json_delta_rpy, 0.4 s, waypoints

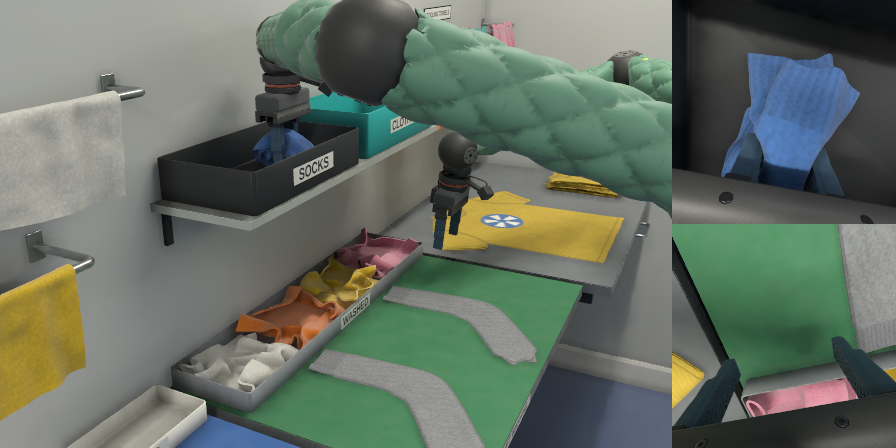R 709 -284 102, 9 0 -100, 0 100 0, 90. L 884 114 364, 0 0 -100, 0 100 0, 31. Base. Camera 206 1148 684, 46 -82 -34, -88 -48 -1

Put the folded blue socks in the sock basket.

{"right": {"position": {"x": -0.3, "y": -0.3, "z": 0.4}}, "left": {"position": {"x": -0.8, "y": 0.0, "z": -6.7}}}
